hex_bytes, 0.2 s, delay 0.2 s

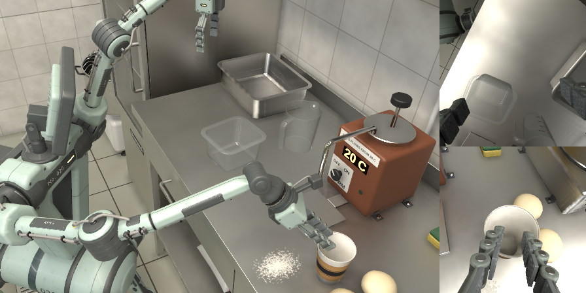R 268 774 652, 70 71 -2, -3 -1 -100, 26. L -19 585 1248, 0 100 0, 29 0 96, 116. Camera 918, 2 62 78, 100 -3 0

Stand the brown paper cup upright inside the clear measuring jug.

80780B7FE800800800C678007FF800800800800000
